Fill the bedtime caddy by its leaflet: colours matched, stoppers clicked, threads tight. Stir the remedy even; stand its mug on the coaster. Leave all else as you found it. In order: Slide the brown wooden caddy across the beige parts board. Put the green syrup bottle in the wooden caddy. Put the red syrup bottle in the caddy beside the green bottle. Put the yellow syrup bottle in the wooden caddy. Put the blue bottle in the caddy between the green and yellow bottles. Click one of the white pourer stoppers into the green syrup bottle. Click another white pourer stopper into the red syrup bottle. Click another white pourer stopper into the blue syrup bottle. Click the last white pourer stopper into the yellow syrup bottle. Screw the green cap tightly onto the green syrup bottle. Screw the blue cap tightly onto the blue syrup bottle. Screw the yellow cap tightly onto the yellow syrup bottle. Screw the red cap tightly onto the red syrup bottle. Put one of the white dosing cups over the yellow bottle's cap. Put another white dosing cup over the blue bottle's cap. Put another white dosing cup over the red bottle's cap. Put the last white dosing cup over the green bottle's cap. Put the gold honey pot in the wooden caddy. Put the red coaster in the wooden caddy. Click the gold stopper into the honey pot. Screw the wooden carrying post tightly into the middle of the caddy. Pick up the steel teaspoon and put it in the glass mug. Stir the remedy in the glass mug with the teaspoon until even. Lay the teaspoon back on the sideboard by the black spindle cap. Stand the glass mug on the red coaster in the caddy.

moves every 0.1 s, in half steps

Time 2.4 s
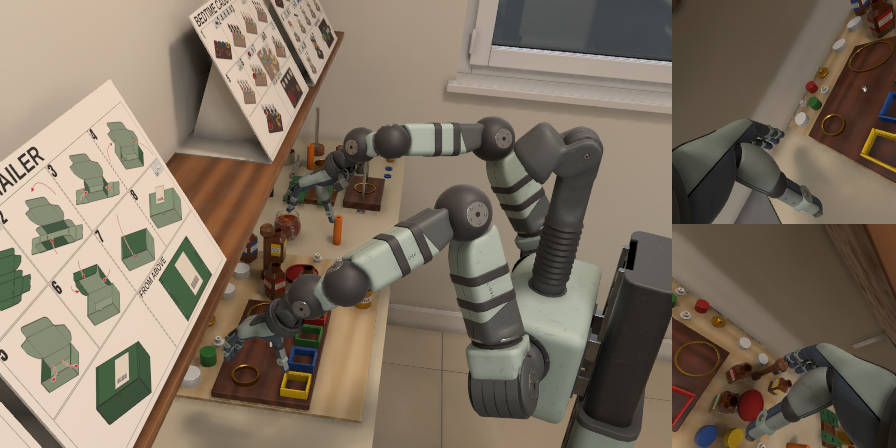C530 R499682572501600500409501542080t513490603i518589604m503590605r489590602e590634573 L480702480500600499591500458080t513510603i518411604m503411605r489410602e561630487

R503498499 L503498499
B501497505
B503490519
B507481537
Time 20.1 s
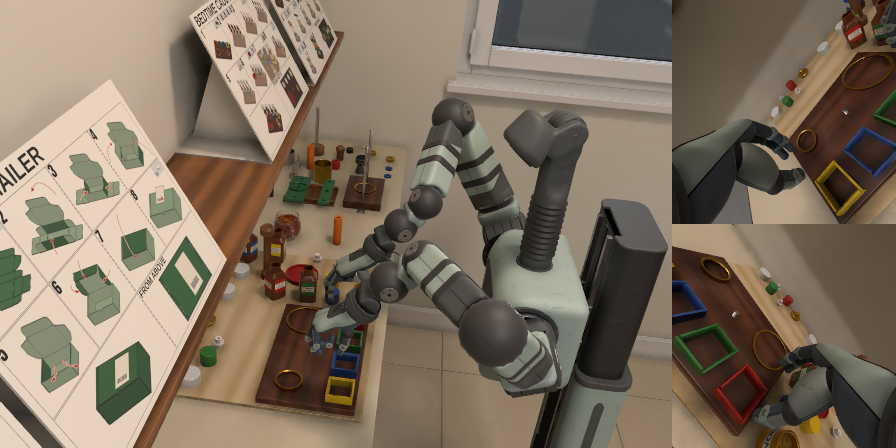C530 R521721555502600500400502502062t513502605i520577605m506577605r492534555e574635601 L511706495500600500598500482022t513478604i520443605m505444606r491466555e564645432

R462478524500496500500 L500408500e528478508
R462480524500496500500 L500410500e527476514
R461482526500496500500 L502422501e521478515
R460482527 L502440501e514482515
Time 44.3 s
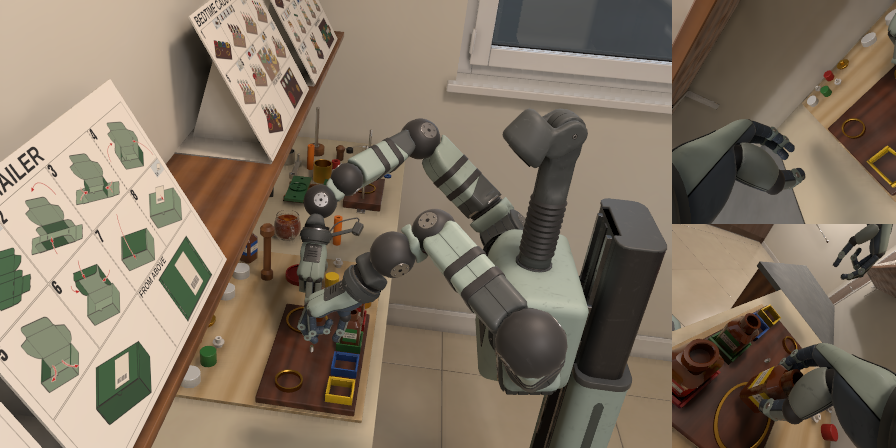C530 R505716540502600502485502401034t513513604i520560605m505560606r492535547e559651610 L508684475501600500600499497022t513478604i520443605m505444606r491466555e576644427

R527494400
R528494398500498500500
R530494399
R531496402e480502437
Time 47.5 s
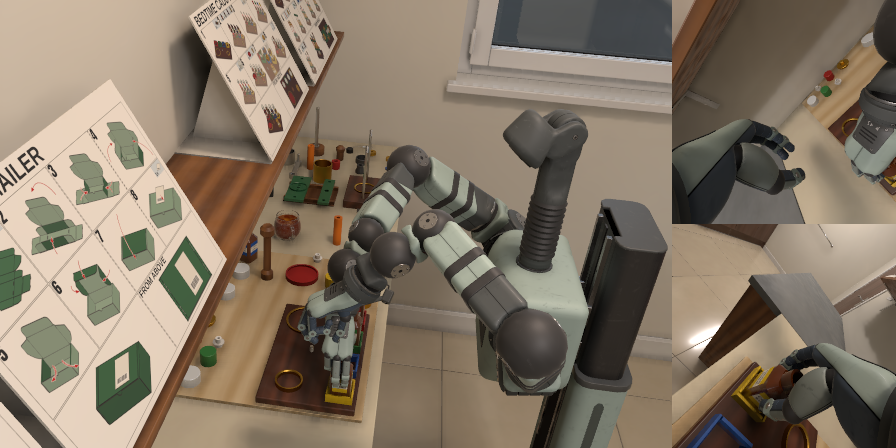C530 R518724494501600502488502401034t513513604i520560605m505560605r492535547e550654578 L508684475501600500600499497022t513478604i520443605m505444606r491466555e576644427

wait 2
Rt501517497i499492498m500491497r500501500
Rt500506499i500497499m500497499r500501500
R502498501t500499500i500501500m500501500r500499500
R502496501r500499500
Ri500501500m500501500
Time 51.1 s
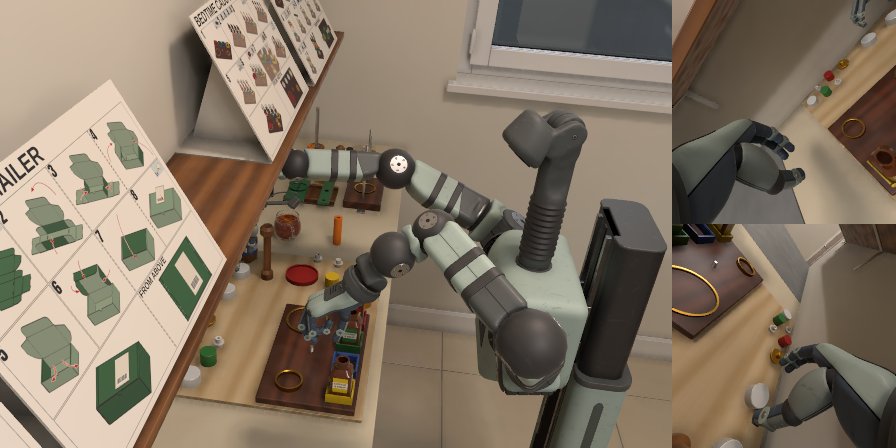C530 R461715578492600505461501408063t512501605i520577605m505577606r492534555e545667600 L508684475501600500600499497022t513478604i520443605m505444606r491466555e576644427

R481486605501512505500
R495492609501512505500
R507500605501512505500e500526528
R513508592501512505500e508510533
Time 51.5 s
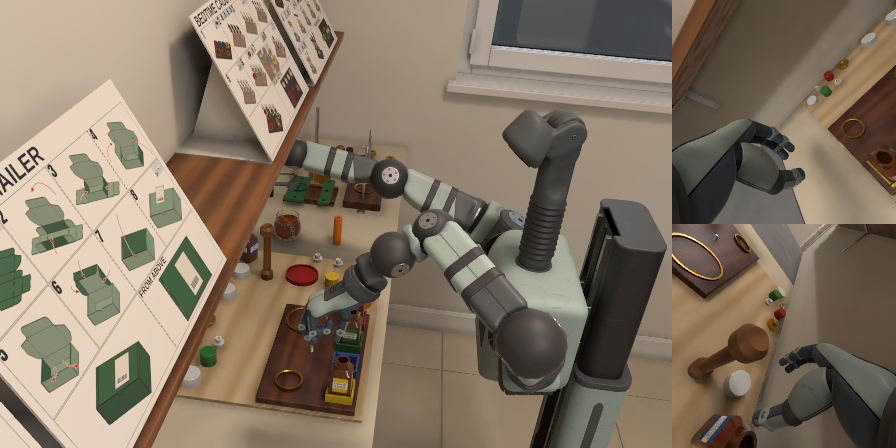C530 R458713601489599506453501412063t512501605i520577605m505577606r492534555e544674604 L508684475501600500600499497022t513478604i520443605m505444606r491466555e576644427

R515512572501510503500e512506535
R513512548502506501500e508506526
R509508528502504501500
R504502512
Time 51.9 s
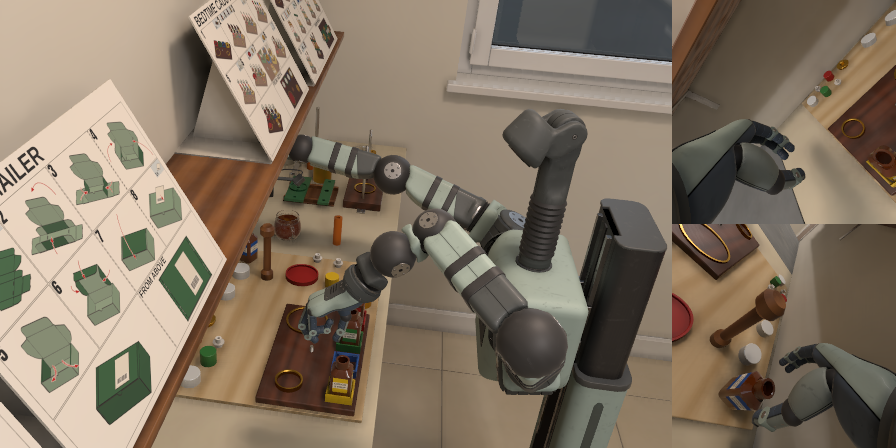C530 R460716613488599508449500414063t512501605i520577605m505577606r492534555e546674610 L509684476501600500600499497022t513478604i520443605m505444606r491466555e576644427

R505500503
hold
hold
hold
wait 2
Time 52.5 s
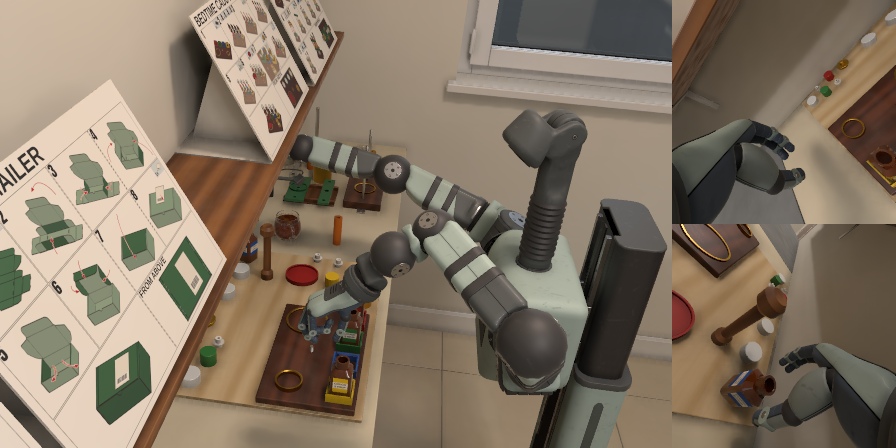C530 R460716613488599508448501414063t512501605i520577605m505577606r492534555e546674610 L508684475501600500600499497022t513478604i520443605m505444606r491466555e576644427

R505498499
R507500497
hold
R503498499
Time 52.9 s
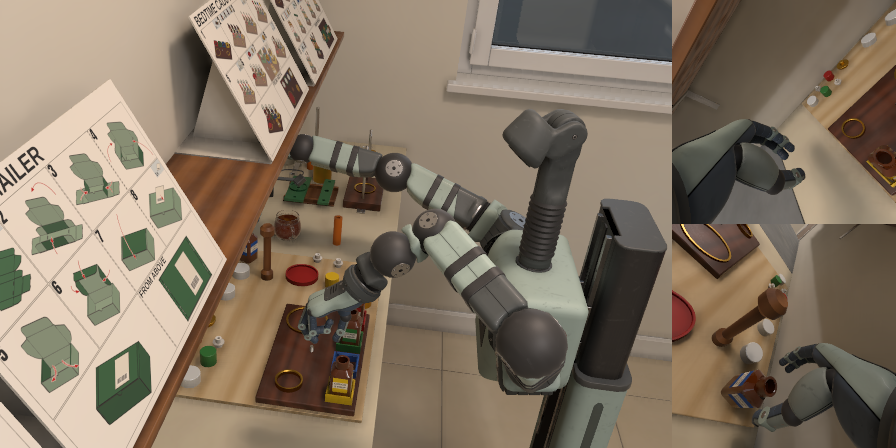C530 R460716613488599508448501414063t512501605i520577605m505577606r492534555e547673611 L509684475501600500600499497022t513478604i520443605m505444606r491466555e576644427

R503498499
R504502498
R505512499
R505524499t500501500i500498500m500498500
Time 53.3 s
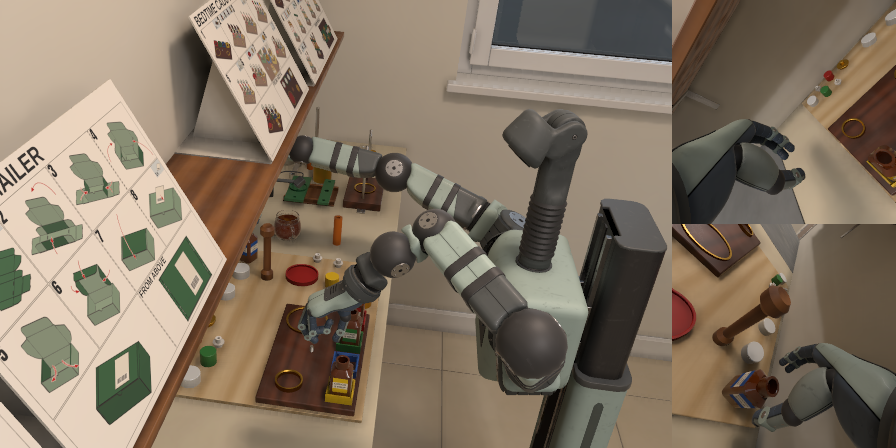C530 R460718613488599508448501414063t512501605i520577605m505577606r492534555e547674611 L508684475501600500600499497022t513478604i520443605m505444606r491466555e576644427

R505538499t500505500i500495500m500495500
R504548500
R504540500t500505500i500495500m500495500
R503526499t500504500i500495500m500495500
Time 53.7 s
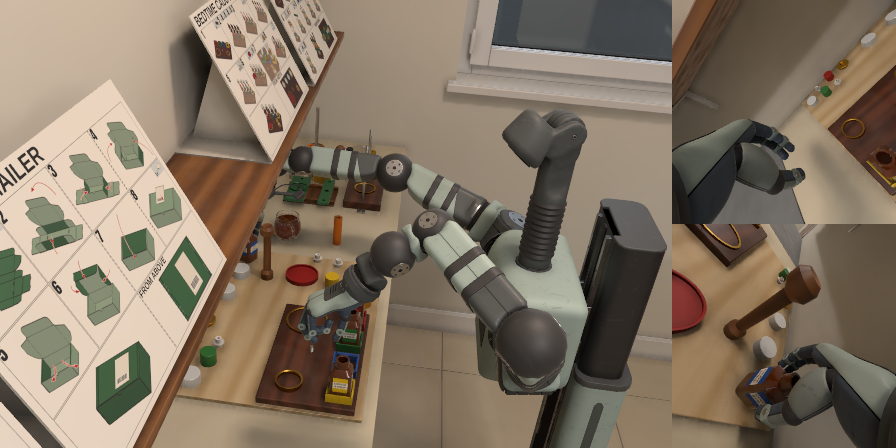C530 R461727613488599508449501414052t512506605i520571605m505571606r492534555e548675614 L508684475501600500600499497022t513478604i520443605m505444606r491466555e576644427

R503512499t500504500i500495500m500495500
R505506499t500504500i500495500m500495500
Rt500504500i500495500m500495500
Rt500504500i500495500m500494500
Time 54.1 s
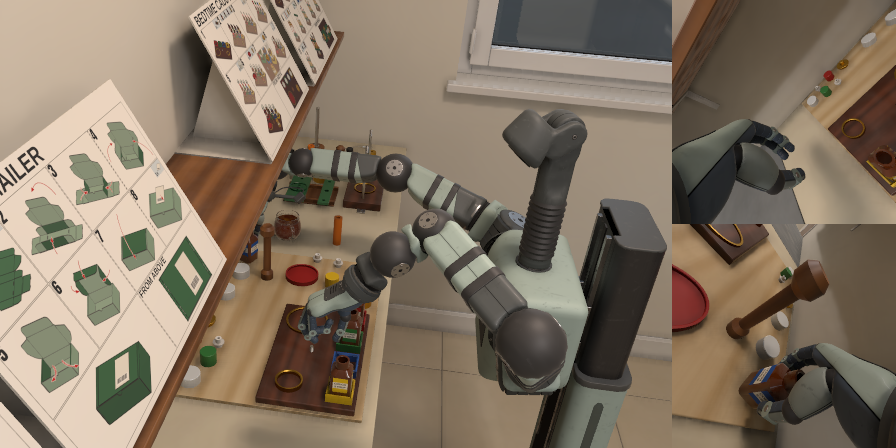C530 R461728613488599508449501414041t512511605i520565605m505565606r492534555e548676615 L508684475501600500600499497022t513478604i520443605m505444606r491466555e576644427

Rt500504500i500495500m500494500
Rt500504500i500495500m500494500
Rt500501500i500499500m500499499
Rt501509499i499497499m500496498r500500499
Rt501518497i499493498m500493497r500500497
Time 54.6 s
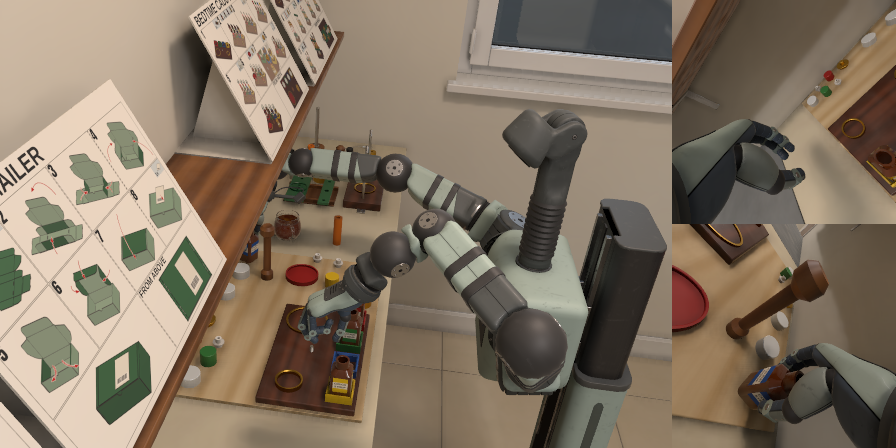C530 R461728613488599508449501414037t513512605i520562605m505562605r492534555e548676615 L508684475501600500600499497022t513478604i520443605m505444606r491466555e576644427

Rt501523495i499490498m500490497
R504496500t501521495
R511490502499498502500t502522495i499488498m499488497r500500498
R520480505r500500498
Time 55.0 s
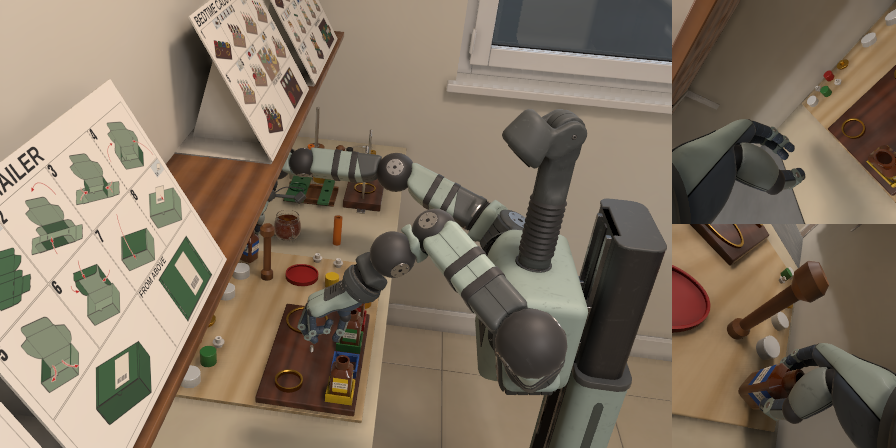C530 R461728613488599508449500414034t513514604i520562605m505562605r492534552e549675616 L508684475501600500600499497022t513478604i520443605m505444606r491466555e576644427

R532470505500498500500r500500498
R544464505
R555460505500496500500r500500498
R566460502500494500500
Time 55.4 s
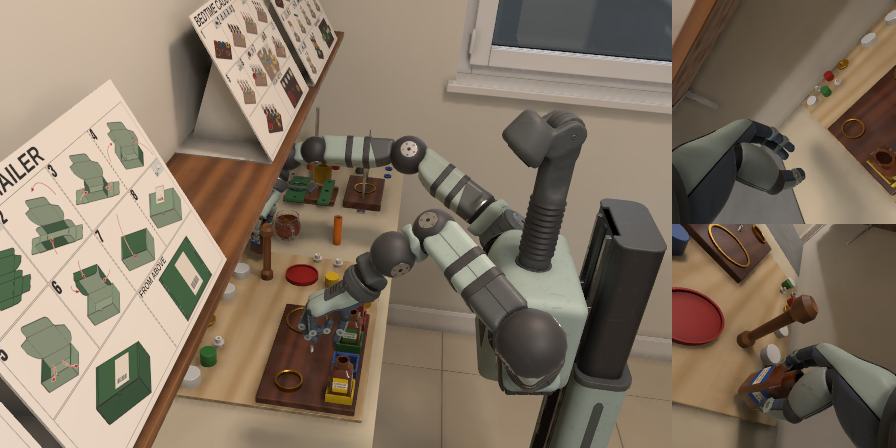C530 R470721614488599507451500413034t513514605i520561605m505561605r492534550e557665622 L508684475501600500600499497022t513478604i520443605m505444606r491466555e576644427

R578458491500494500500
R584456473498492499500r500501498e568454534
R575462449499492497500e556466524
R561468429501492498500
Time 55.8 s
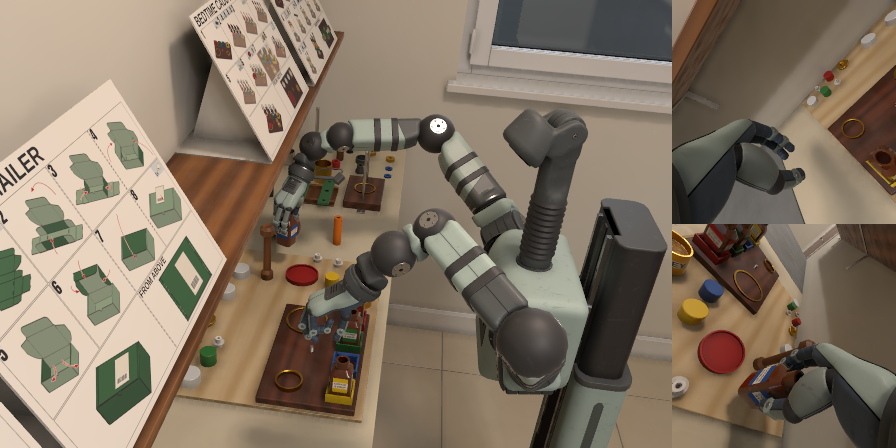C530 R486713609487599506455500411034t513514605i520561605m505561605r492535548e572655629 L509683476501600500600499497022t513478604i520443605m505444606r491466555e576644427

R543478412501492498500
R534484401499492497500t501522494r499501499
R525492401499492497500
R521494398500492500500
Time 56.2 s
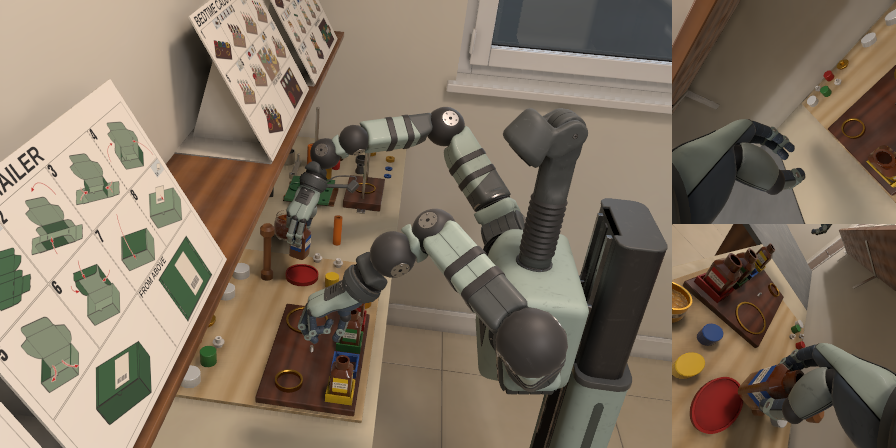C530 R494709588488599506461501408034t513514604i520561605m505561606r491536547e575650628 L508684475501600500600499497022t513478604i520443605m505444606r491466555e576644427

R519498397500492500500
R520500396498492499500
R519502397498492499500
R518502399498492499500
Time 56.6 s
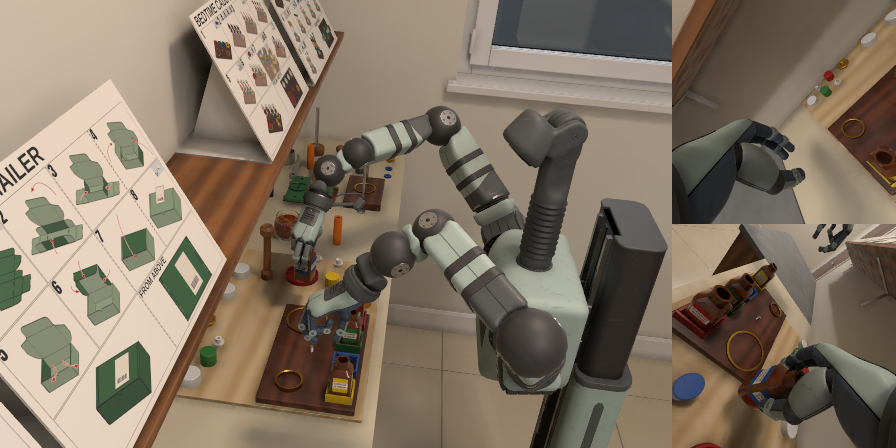C530 R498710566488599506466501406034t513514604i520561605m505561606r491536546e571647621 L508684475501600500600499497022t513478604i520443605m505444606r491466555e576644427

R518504399500492500500e468498460
R521506398500490500500
R522508401498490499500
R523508399498490499500
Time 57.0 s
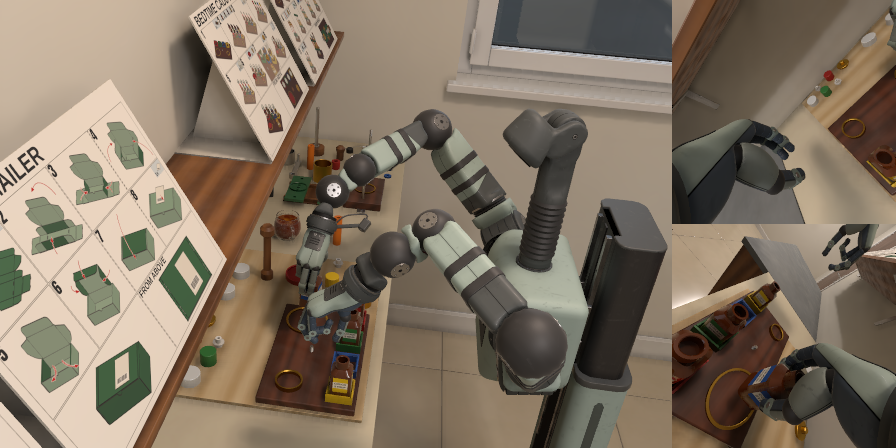C530 R502711544489599505473501404034t513514604i520561605m505561606r491536546e564646611 L508684475501600500600499497022t513478604i520443605m505444606r491466555e576644427

R526508402500490500500
R534510404500490500500
R548512412498488499500
R557512424498488499500
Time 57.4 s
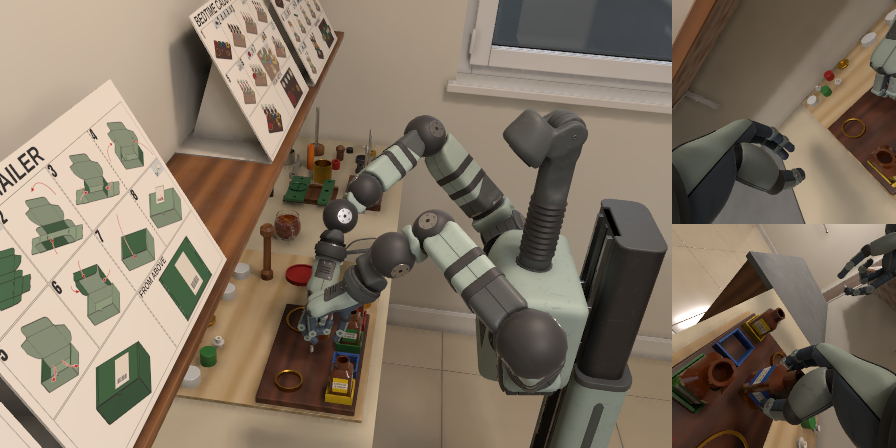C530 R509714523489599504480502402034t513514604i520561605m505561606r491536546e560645599 L508684475501600500600499497022t513478604i520443605m505444606r491466555e576644427

R557510443500490500500
R551508461500492500500
R539506474498494499500e495504492
R524502487498496499500e494506499
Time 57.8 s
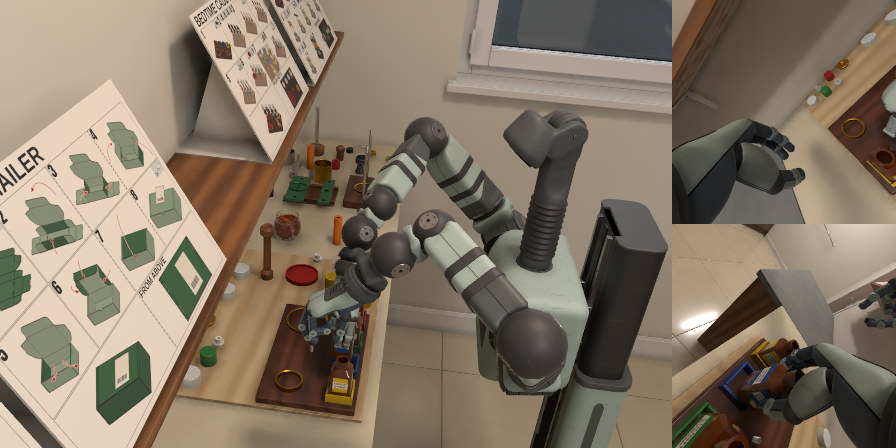C530 R519717513490599503487502401034t513514604i520561605m505561606r491536546e559645595 L509684475501600500600499497022t513478604i520443605m505444606r491466555e576644427

R512500496
Rt500522495m500489496
hold
hold
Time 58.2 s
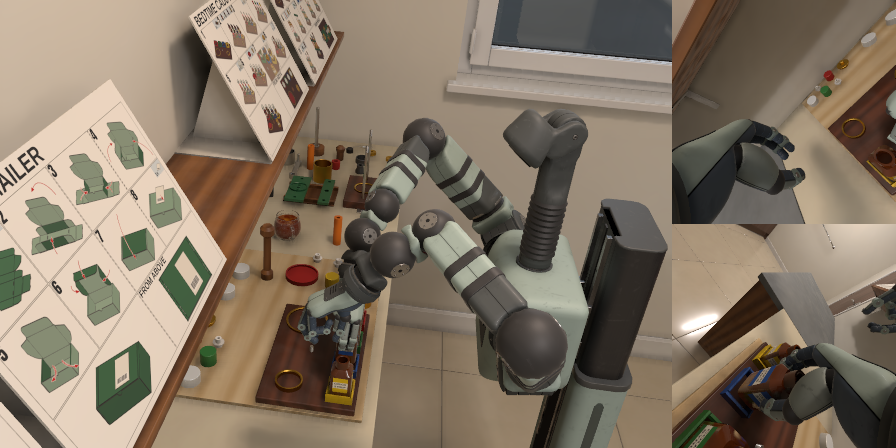C530 R520717512490599503487501401034t512514604i520561605m505561606r491536546e559645595 L508684475501600500600499497022t513478604i520443605m505444606r491466555e576644427

hold
hold
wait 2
Rt503522495
R501496503
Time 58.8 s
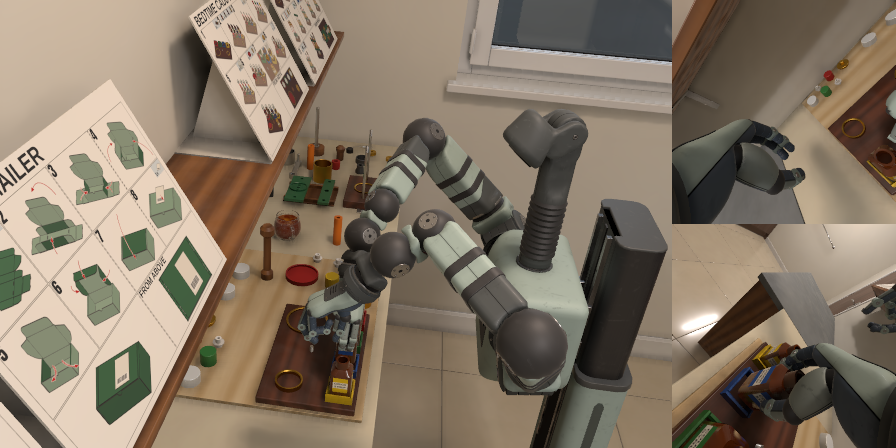C530 R520717512490599503487501401034t512514604i520561605m505561605r491536546e559645595 L508684475501600500600499497022t513478604i520443605m505444606r491466555e576644427

hold
hold
hold
R502506504498502499500
R502516504497504498500
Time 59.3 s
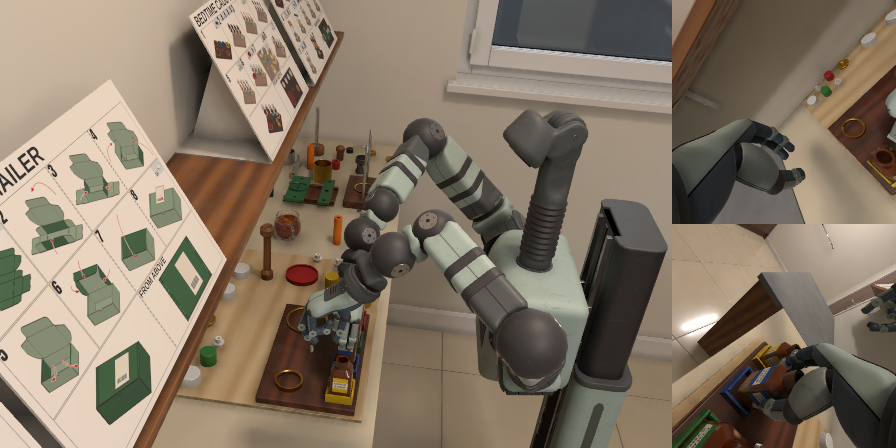C530 R520717513490599502487501401034t512514604i520561605m505561605r491536546e558645595 L508684475501600500600499497022t513478604i520443605m505444606r491466555e576644427

R503522502
R503524502
R502522501
R502518501
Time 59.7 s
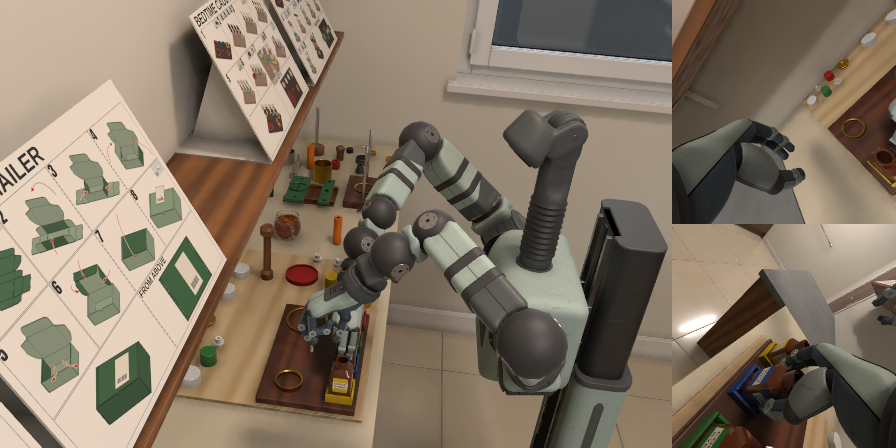C530 R520722512491600501486500401034t512514604i520561605m505561605r491536546e556647595 L508684475501600500600499497022t513478604i520443605m505444606r491466555e576644427

R503510502
hold
hold
Rt502517497i499492498m500492498
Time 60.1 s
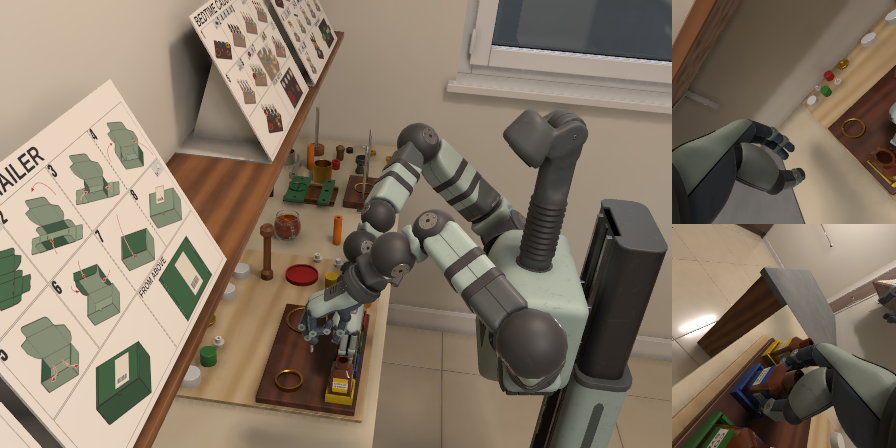C530 R520724512491600501486500401034t512514604i520561605m505561605r491536546e556648595 L508684475501600500600499497022t513478604i520443605m505444606r491466555e576644427

R501496503t501506499i499497499m500497499
Rt500499500i500501500m500501500
hold
R503496502t500499500
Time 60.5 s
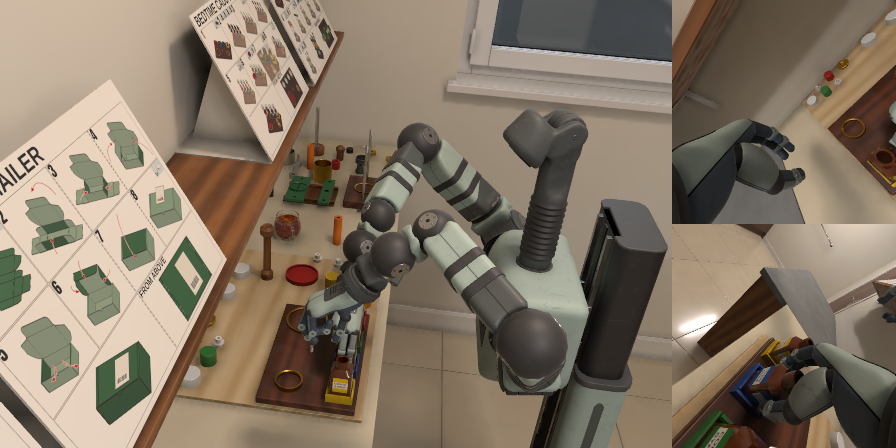C530 R520724513491600501486500401038t512512604i521563606m506563606r491536546e556648595 L508684475501600500600499497022t513478604i520443605m505444606r491466555e576644427

Ri500501500m500501500
Rt500497500i500503500m500503500
Rt500494500i500508500m500508500r500499503
Ri500508500m500508500r500499504
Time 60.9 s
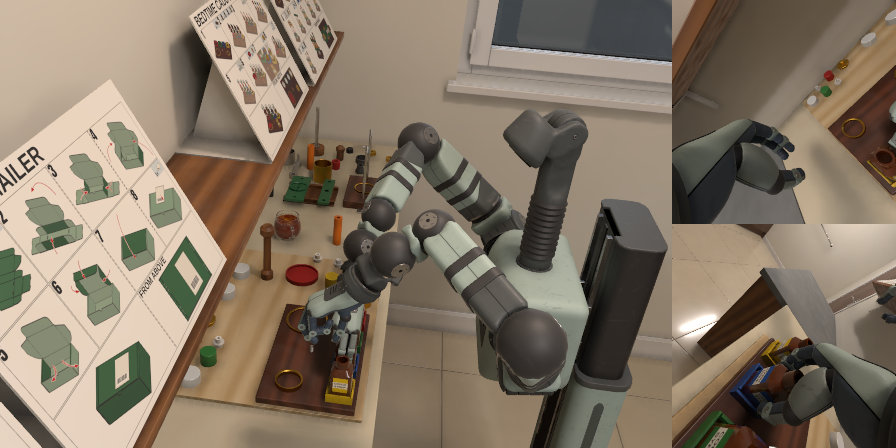C530 R520723513491600501486500401047t512508604i521568606m506568606r491535548e556648595 L508684475501600500600499497022t513478604i520443605m505444606r491466555e576644427

Rt501497500r500500505
R502498501t501500500r501499505
R502486501r501499504
R502472501i499500500r500499503
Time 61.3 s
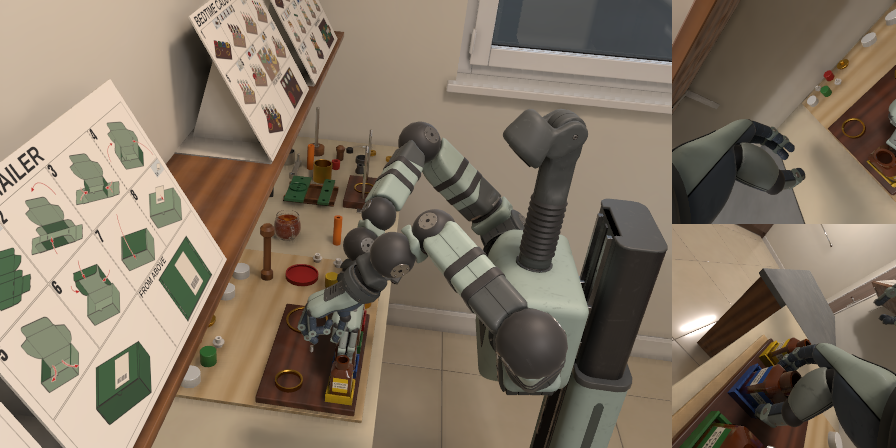C530 R520722513491600501486500401052t513507604i521572606m506572606r492534554e556647595 L508684475501600500600499497022t513478604i520443605m505444606r491466555e576644427

R503458502
R502446501r500500501
R502454501r500500501
R502470504
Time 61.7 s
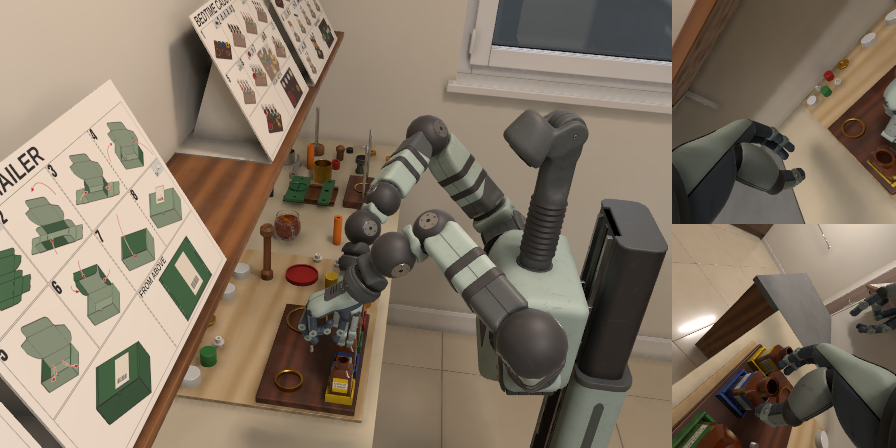C530 R520712513491600501486500401052t513507604i520572606m506572606r492534555e560643596 L509684475501600500600499497022t513478604i520443605m505444606r491466555e576644427

R502484504
R502492501
hold
hold
hold
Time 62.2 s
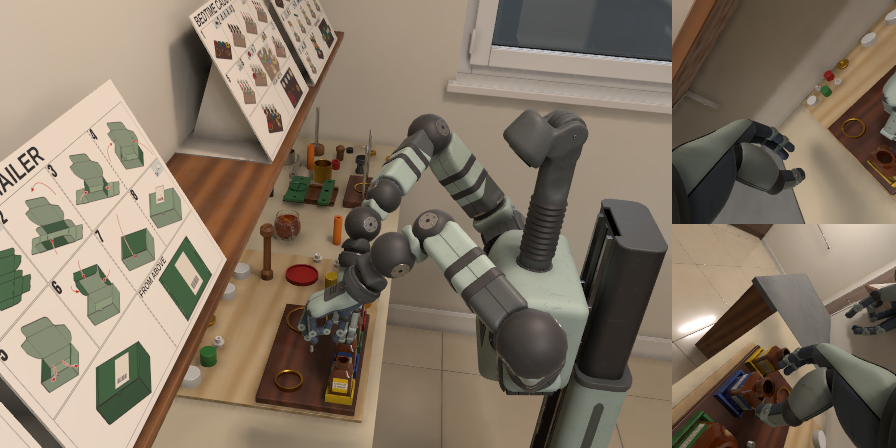C530 R520711513491600501486500401052t513507604i520572606m506572606r491534555e561643596 L508684475501600500600499497022t513478604i520443605m505444606r491466555e576644427

Rt500499500i500502500m499496499
Rt500494501i498508501m499482492
Rt500487500i495513499m499470477
Rt500485499i494514498m500472464
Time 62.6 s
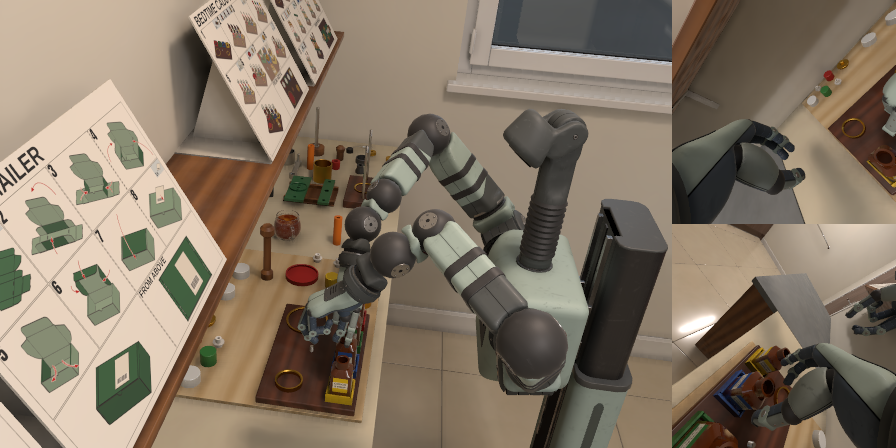C530 R520711513491600501486500401054t513498605i516582606m504546589r491534555e561643596 L508684475501600500600499497022t513478604i520443605m505444606r491466555e576644427

Rt500489498m501484470
hold
Rm500498494
Rm500499495
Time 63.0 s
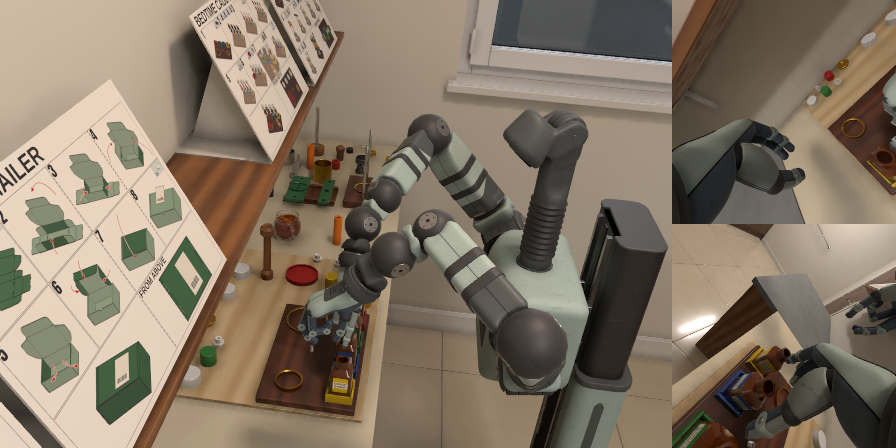C530 R520711513491600501486500401060t513490603i513589604m505536565r491534555e561643596 L508684475501600500600499497022t513478604i520443605m505444606r491466555e576644427

R502500504500502500500t500506501i500499500
R502496513500506500500t500510501i499496501
R500492523498510499500t500512501i499493501
R500486542498518499500t500511500i500491501
